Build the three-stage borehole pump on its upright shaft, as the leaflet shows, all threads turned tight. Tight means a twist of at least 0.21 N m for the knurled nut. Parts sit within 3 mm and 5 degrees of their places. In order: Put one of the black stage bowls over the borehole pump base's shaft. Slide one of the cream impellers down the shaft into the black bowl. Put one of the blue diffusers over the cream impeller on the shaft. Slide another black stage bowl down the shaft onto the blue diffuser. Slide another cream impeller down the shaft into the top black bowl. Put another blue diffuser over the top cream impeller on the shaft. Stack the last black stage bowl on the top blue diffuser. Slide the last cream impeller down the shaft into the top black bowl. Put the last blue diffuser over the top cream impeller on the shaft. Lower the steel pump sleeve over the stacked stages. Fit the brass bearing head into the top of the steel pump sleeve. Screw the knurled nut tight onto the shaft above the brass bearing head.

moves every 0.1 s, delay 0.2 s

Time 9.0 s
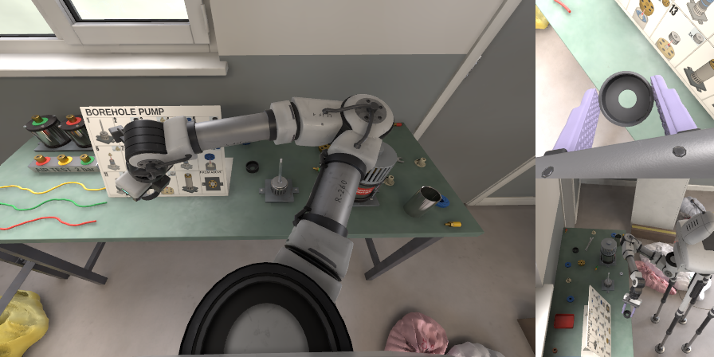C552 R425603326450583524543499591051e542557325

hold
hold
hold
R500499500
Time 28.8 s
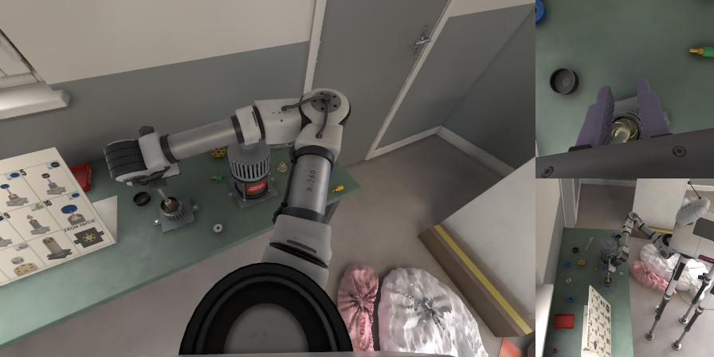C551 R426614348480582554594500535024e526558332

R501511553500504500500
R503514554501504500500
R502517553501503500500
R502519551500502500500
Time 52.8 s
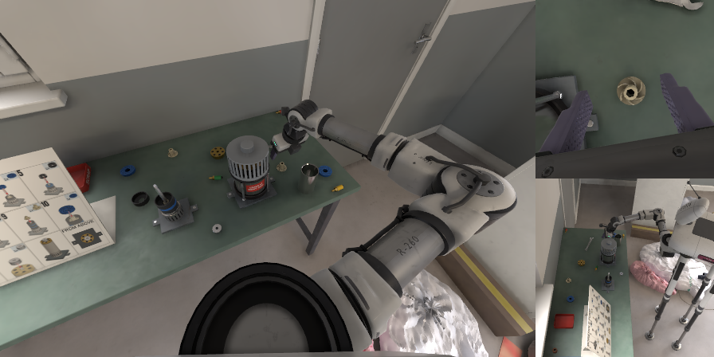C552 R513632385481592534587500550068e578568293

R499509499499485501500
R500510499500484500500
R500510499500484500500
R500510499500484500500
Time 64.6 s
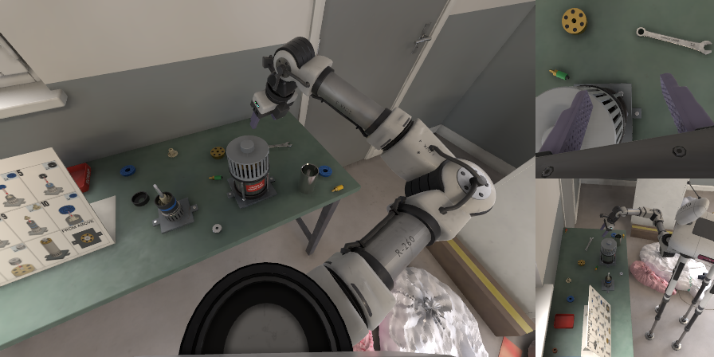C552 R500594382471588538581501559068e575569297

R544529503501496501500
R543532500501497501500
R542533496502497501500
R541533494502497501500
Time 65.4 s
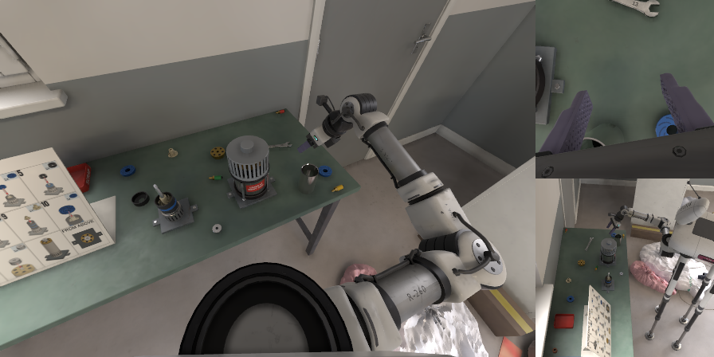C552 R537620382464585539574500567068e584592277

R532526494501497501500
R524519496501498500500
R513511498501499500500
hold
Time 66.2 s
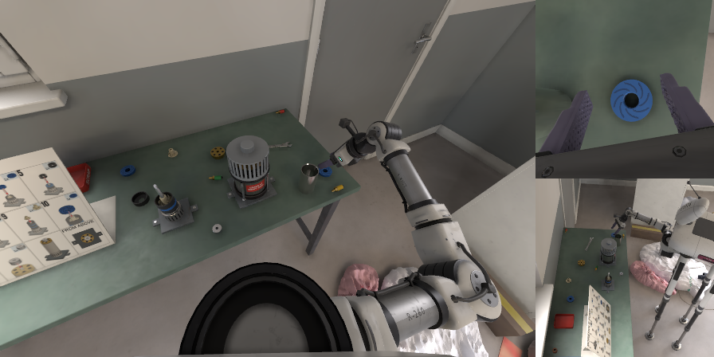C552 R554635379461583539571500571068e584602267

R501527500
R501529500
R501522500
R500512500
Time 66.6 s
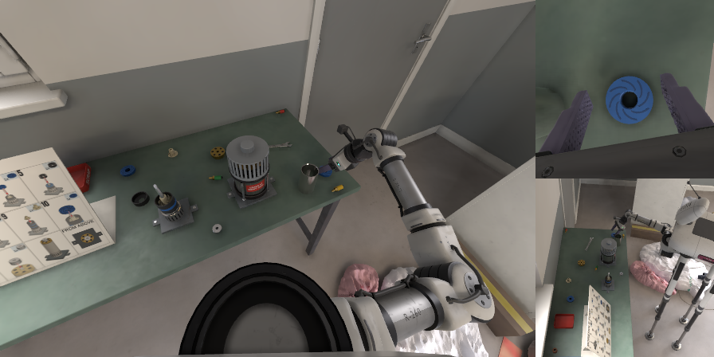C552 R555642379461583539571500571068e584605266

hold
hold
hold
R500500500499500500460
R500500500499500500460
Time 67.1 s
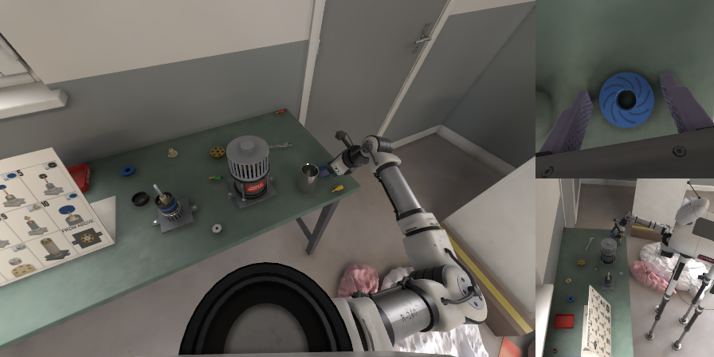C552 R555647379461583539571500571068e583608266

R500500500500500500460
R500500500500500500460
R500500500500500500490
R500500500500500500490
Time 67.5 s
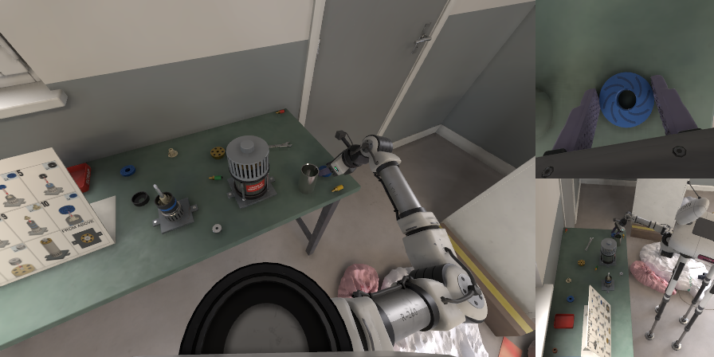C552 R555647379461583539571500571051e583607266

R500493499500501500490
R499481498500502500500
R498468495500505500500
R496460489500510500500e507486488
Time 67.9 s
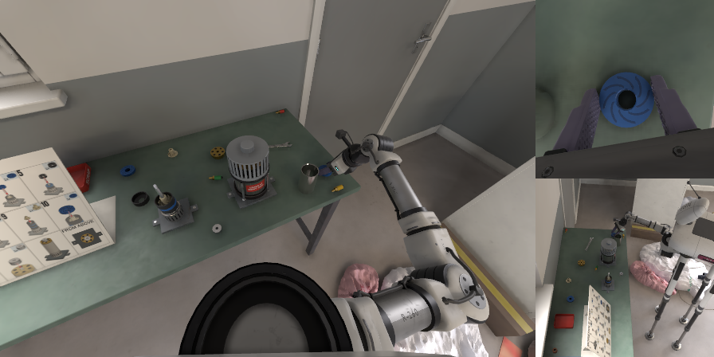C552 R555645379461583539572500570051e583607266

R494457484500514500500e508484482
R492458482500516500500e508482481
R492459481500516500500e507481483
R492459481500516500500
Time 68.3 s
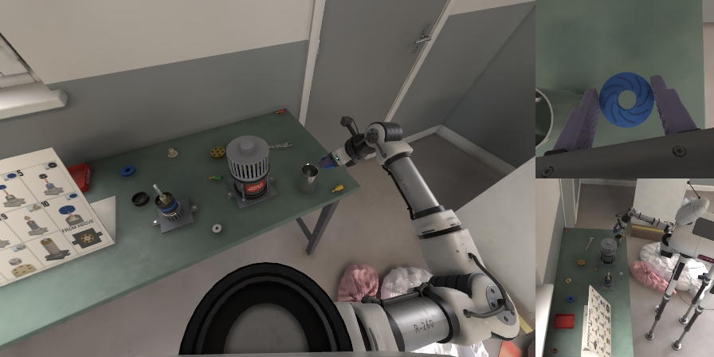C552 R552628374468584545582500557051e586601261

R492459481500516500500
R492459480500516500500
R493460480500517500500
R493461481500516501500
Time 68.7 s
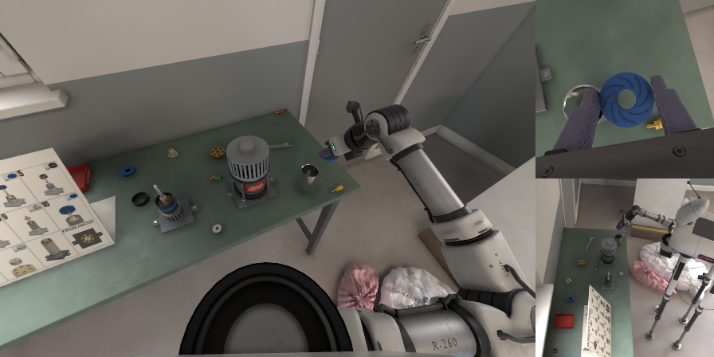C552 R549610365481583551593500536051e589592255

R493465483500514501500
R495472487500511500500
R496483492500507500500
R498493496
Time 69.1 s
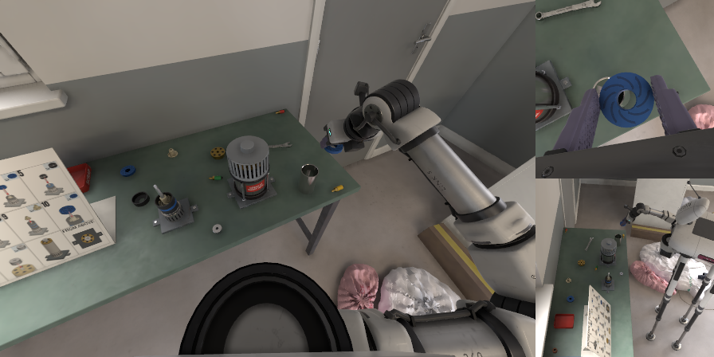C552 R546594357492583555599500514051e590580251

hold
hold
hold
B498502504
B494507514
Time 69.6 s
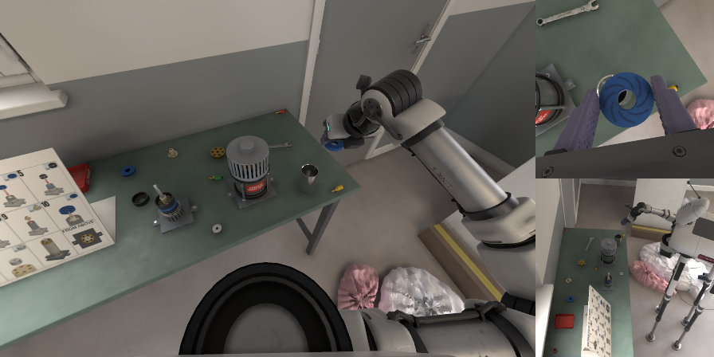C552 R545591356494583555600500510051e590576250

B487514529
B480522545
B475527557
B471530564
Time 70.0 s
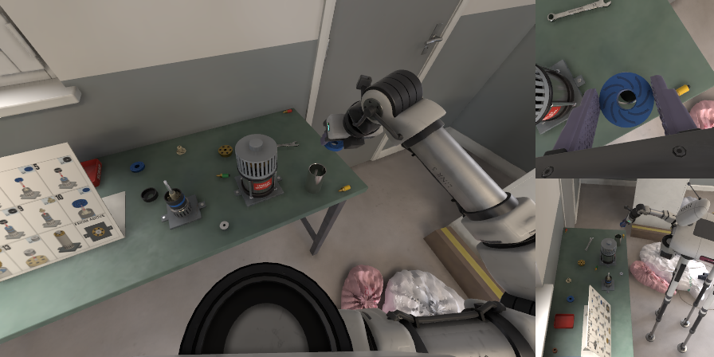C552 R545592355494583555600501510051e590576250

B469532567
B470532567
B472530563
B475526556
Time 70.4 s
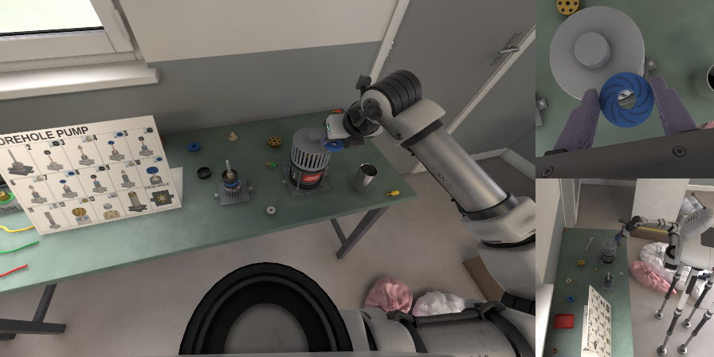C552 R545592356494584555600500510051e590576250

B481520544
B487513529
R502501501 B494506513
hold
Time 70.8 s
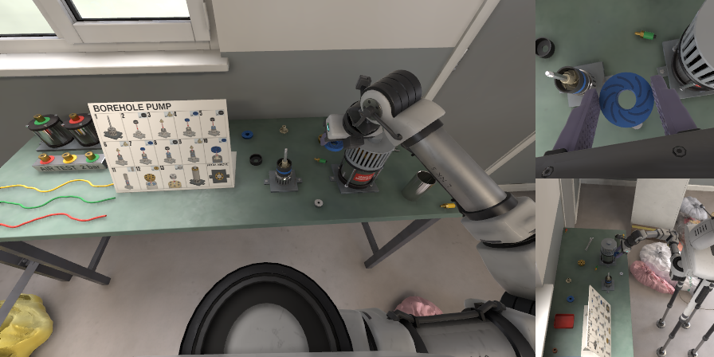C551 R545591356495583555600500510051e591576251

hold
hold
hold
R483504501500504500500
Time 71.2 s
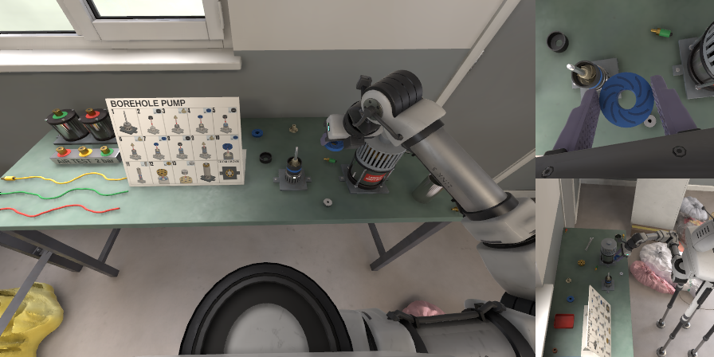C552 R545591356494583555600500510051e590576250

R467510502500509500500
R458515503501512499500
R457516503501514500500
R463514503500513500500
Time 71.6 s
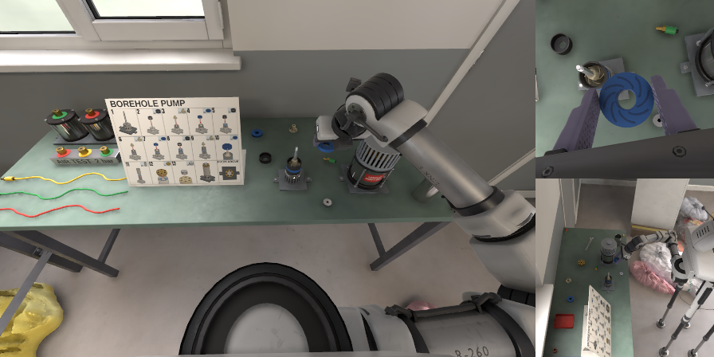C552 R538594356498583555600500503051e590574254

R473510503500509500500
R485505501500505501500
hold
R500500500500500500500
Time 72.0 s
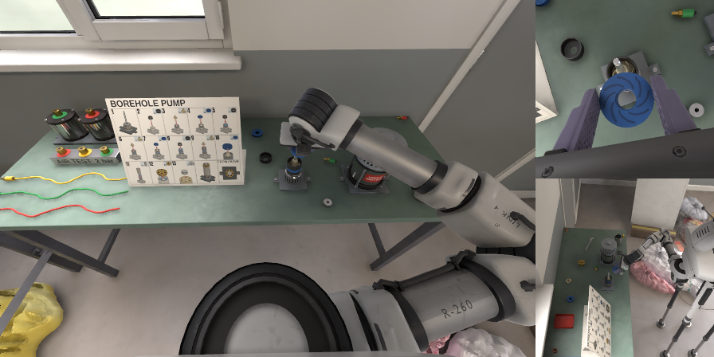C552 R523599357508583555599499486051e587568269

hold
R500501502
R502502513
R504502524
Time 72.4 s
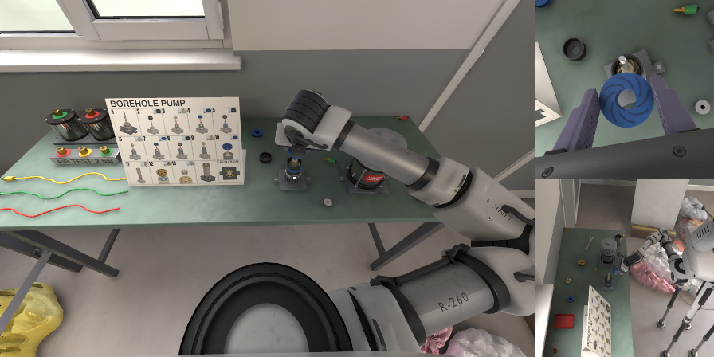C552 R522600357509583555599500484051e587567270

R504502527
R503503522
R502504515
R502506509
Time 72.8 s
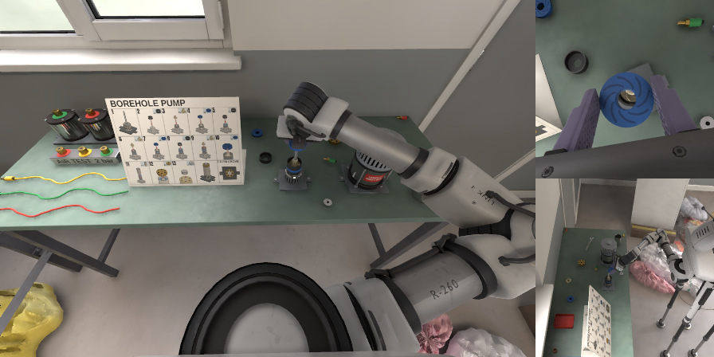C552 R523601367509583555599500484051e585568275

R501511504
R500518501
R500528500
R500536500
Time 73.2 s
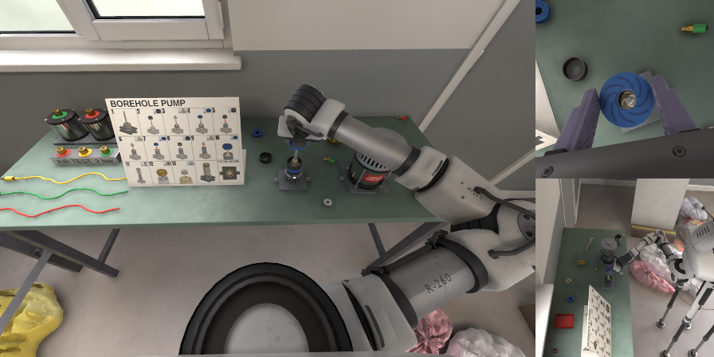C552 R524605370509583555599500484051e585569278

R500534500
R500527500
R500518500
R500512500
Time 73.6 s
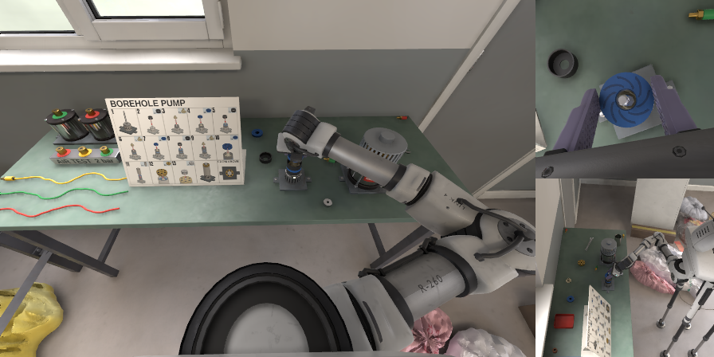C552 R524619370509583555599500484051e585576277

R500506500
hold
hold
hold
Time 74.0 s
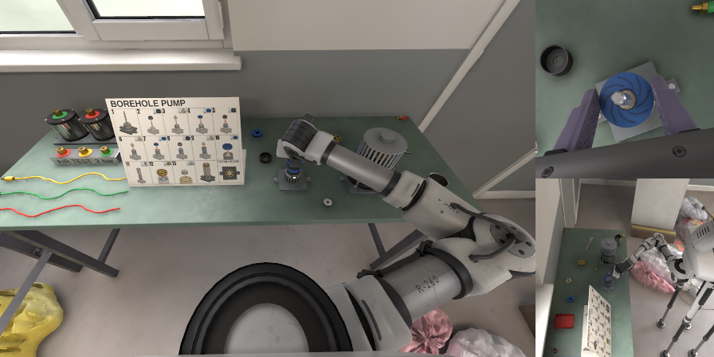C552 R524623370509583555599500484051e585579277

R500501500500500500517
hold
hold
hold
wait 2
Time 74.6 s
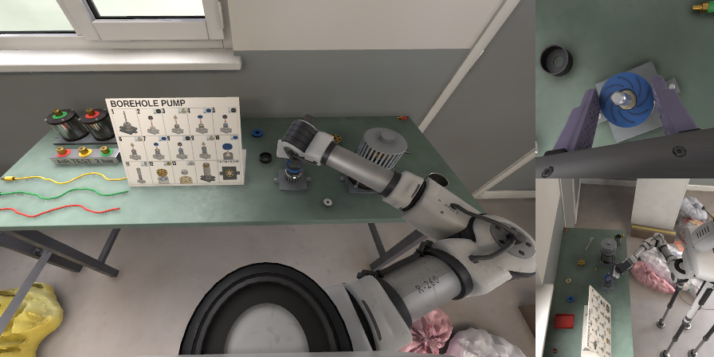C552 R524623370509583555599500484053e585580277

R499497500
R497486496500499500500
R494475494499497500500
R487472502499493500500
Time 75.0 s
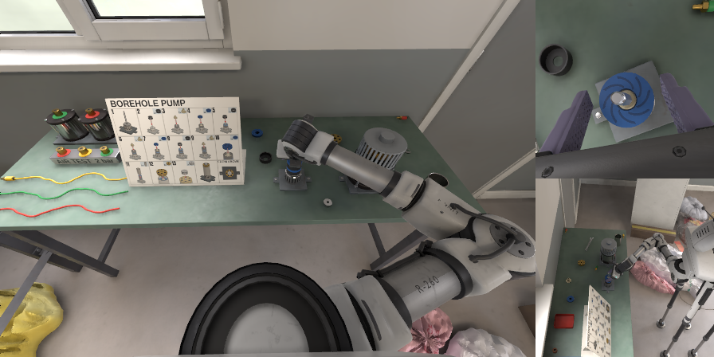C552 R524623370509583555599500484068e585579277

R479477516499490500500
R473489531498488500500
R470500540498486500500
R469513542498484500500
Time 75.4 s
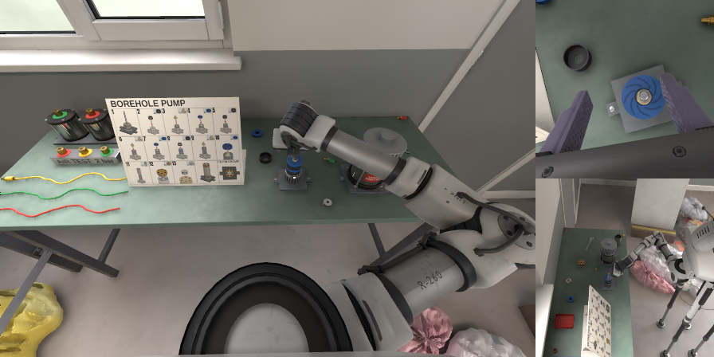C552 R518612372503584555600500494068e584574281

R471525538498483500500
R475536531498484500500
R479542523499485500500
R485539516499487499500
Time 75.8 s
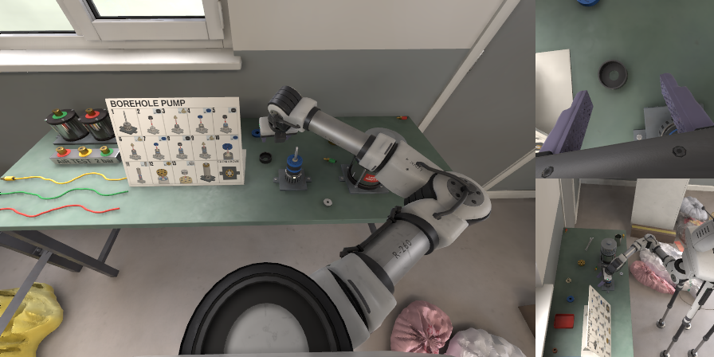C552 R505617389491586551599500516068e575576297

R490530510499491499500
R495517505500495500500
hold
hold
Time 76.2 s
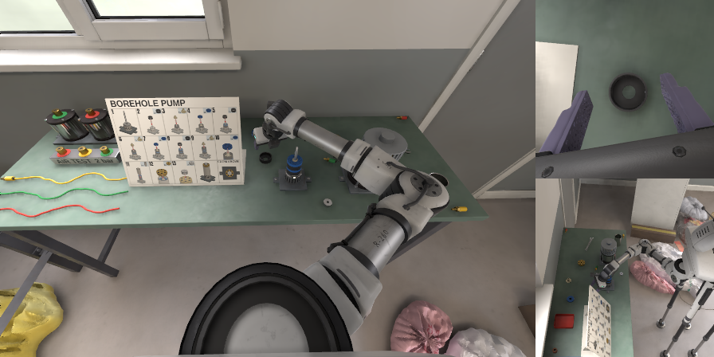C552 R498632397483587547594500534068e570584303

hold
hold
hold
R499509501
R498519501
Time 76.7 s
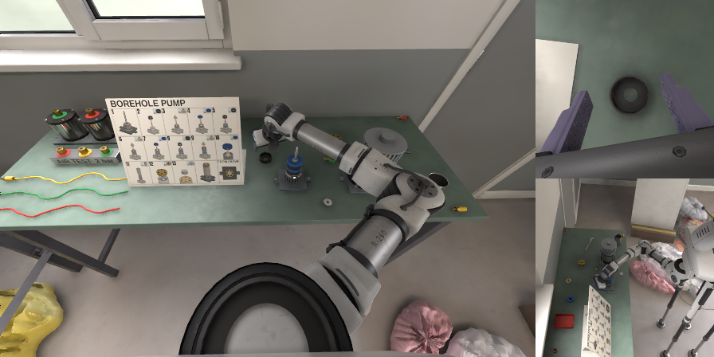C552 R498634397482587547593500536068e570585303

R499524501500501500500
R500524501
R500519501
R499514500
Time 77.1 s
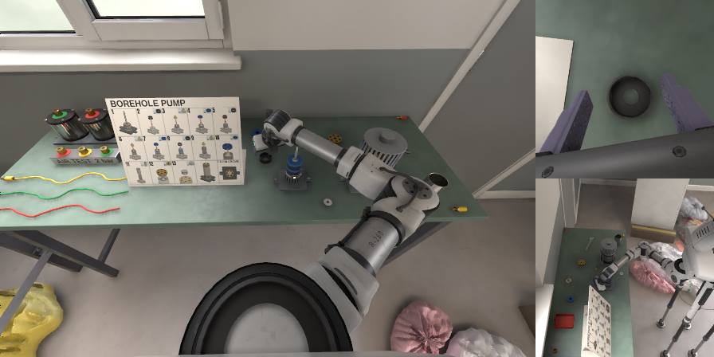C552 R498640397482587547594500535068e570588304

R500507500
hold
hold
hold
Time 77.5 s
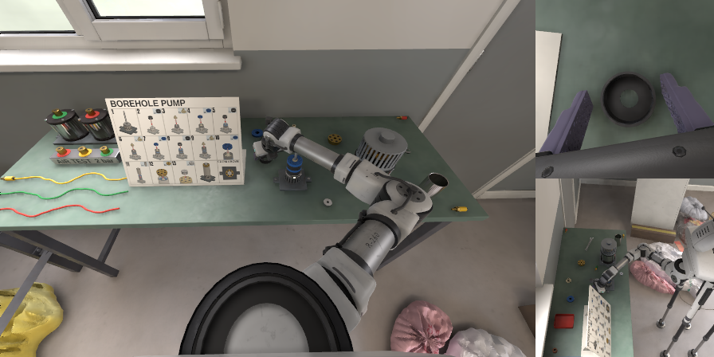C552 R497646398482587547594500535068e569592304

hold
hold
R501500500
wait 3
R500500500500500500460
R500500500500500500460
R500500500500500500460
hold
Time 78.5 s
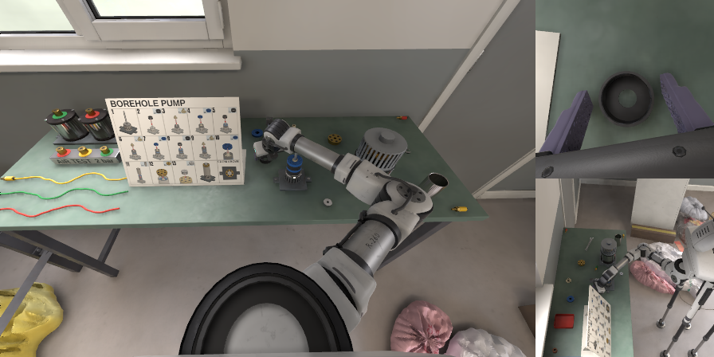C552 R498646398482587547594500535068e569592303

R500500500500500500460
R500500500500500500460
R500500500500500500490
R500500500500500500490
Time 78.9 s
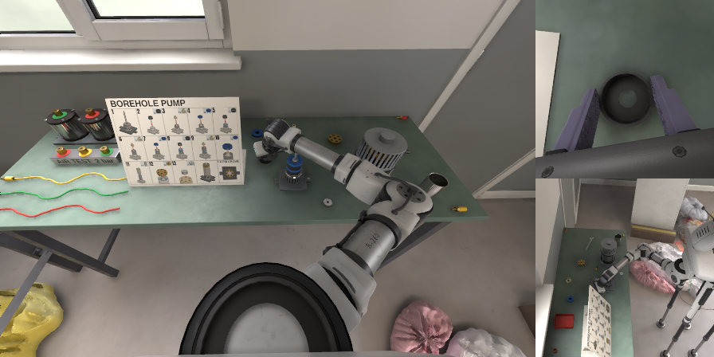C552 R498646398482587547594500535050e569592303

R501492499500500500490
R502478498500502500500
R505466493500504500500
R509458485500507500500
R514456479500510500500
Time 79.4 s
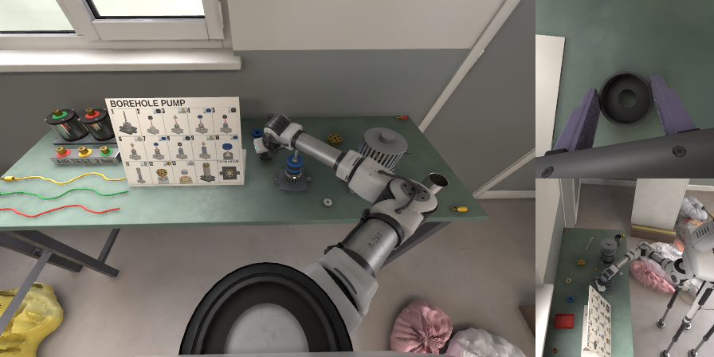C552 R498640397483586547594500533050e570589303

R516456476500512500500
R516456474500512500500
R516457474500512500500
R518459472499512500500
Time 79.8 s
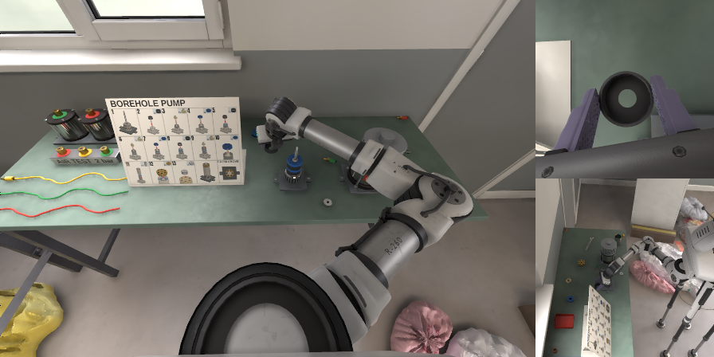C552 R504621388491586550598500519050e575580298

R520463469499512500500
R523470465500513500500
R525478461500513500500
R523486463499511500500
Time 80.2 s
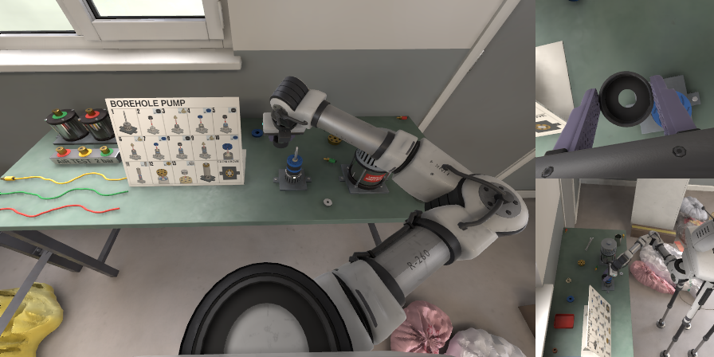C552 R512605375500586550600500501050e580569289

R519493469499509500500
R512498480500506500500
R505500491
hold
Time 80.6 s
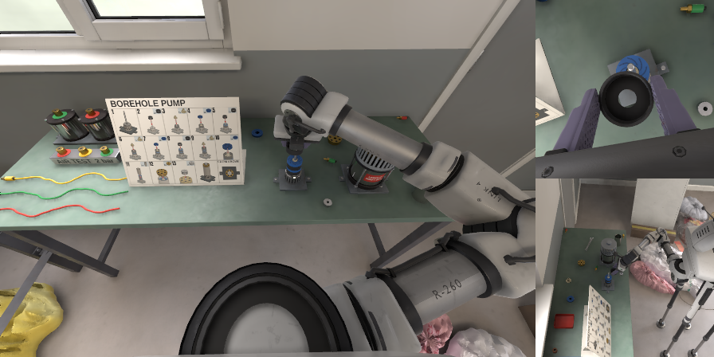C552 R521599360508586550599500485050e585565275

hold
R502502514499500500500
R505504526
R504505526499500500500
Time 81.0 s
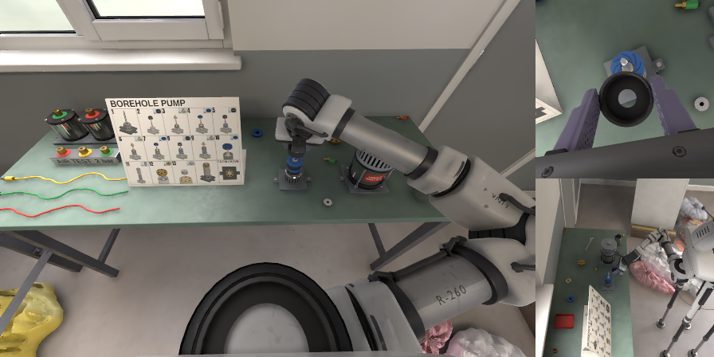C552 R522599359508586550599500484050e586565273

R503504519
R502505511
R501510506
R500520502
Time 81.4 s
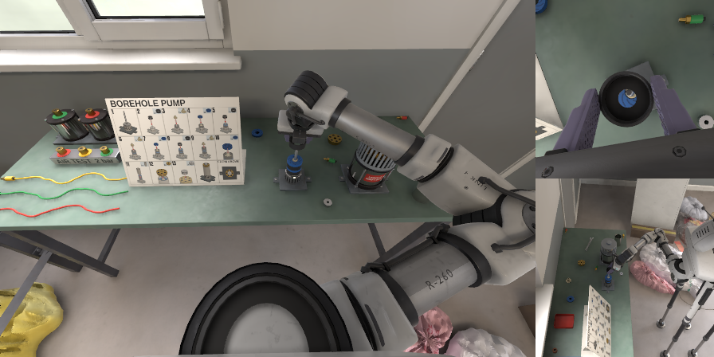C552 R523601369508587548599500484050e584566279

R500529501
R500532500
R500531500
R500522500
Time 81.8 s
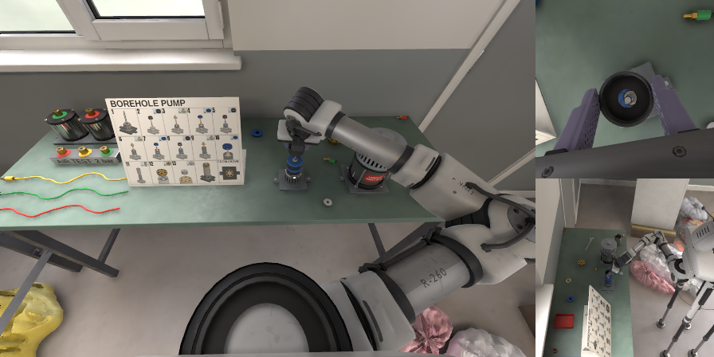C552 R524611370508587549599500484050e584570280

R500513500
R500506499
hold
hold
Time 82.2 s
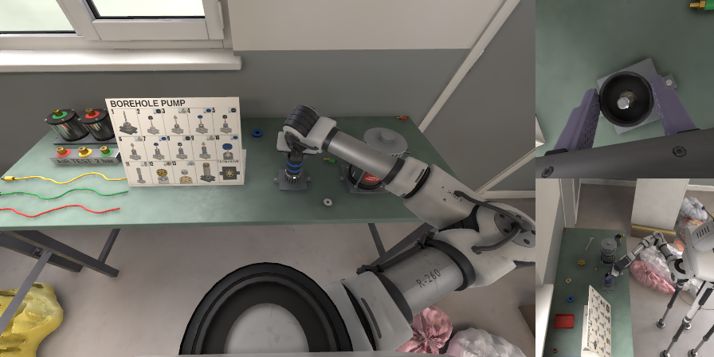C552 R524619370508587549599500484050e584575280

R500501500500500500500
hold
hold
hold
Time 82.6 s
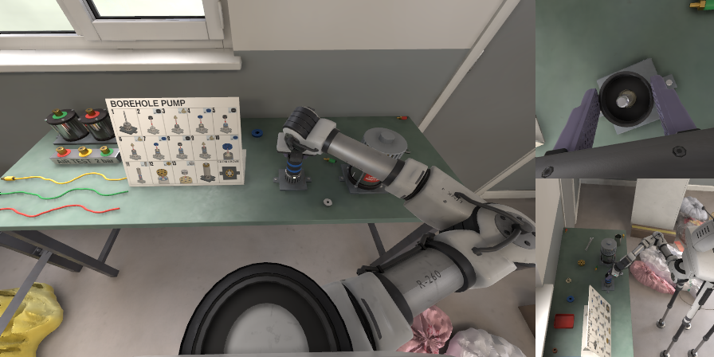C552 R524619370508587549599500484050e584575279

R500500500
hold
hold
hold
R500500500500500500518
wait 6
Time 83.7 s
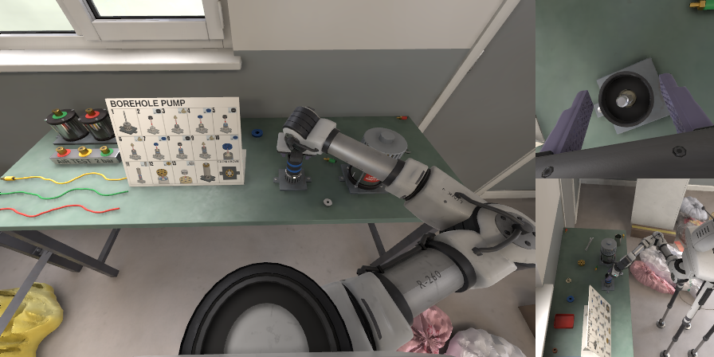C552 R524619370508587549599500484068e584575279

R500492501499500500500
R501479504
R502473511
R503474521501500500500
R503485533
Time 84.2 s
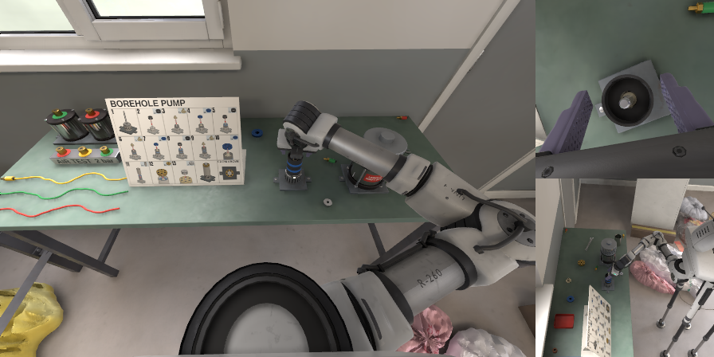C552 R524615371508587549599500484068e584573280

R504500543502500500500
R505512548
R505517549503500500500
R504519548503500499500
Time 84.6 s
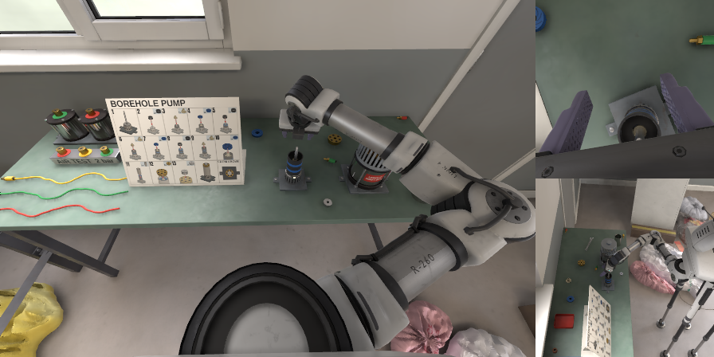C552 R525609384508586550599500484068e580570288

R504519548503500499500
R505519549
R505519549503500500500
R505519549
